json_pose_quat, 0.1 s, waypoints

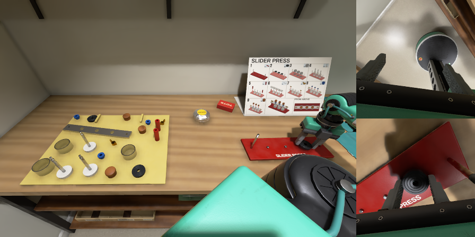R 106 -723 36, 1 -1 -100, -85 -53 -1, 48. L 349 351 329, 0 0 -100, 0 -100 0, 110. Base. Head -37 42. Camera 117 -51 531, 60 -45 -66, -61 -80 0
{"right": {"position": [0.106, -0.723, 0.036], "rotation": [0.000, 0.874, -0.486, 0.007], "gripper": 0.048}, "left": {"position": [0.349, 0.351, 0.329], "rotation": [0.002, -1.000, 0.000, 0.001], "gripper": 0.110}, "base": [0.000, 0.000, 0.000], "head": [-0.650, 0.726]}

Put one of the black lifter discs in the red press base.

{"right": {"position": [0.106, -0.723, 0.027], "rotation": [0.002, 0.876, -0.482, 0.003], "gripper": 0.038}, "left": {"position": [0.350, 0.352, 0.328], "rotation": [0.000, -1.000, 0.000, 0.000]}, "head": [-0.647, 0.726]}
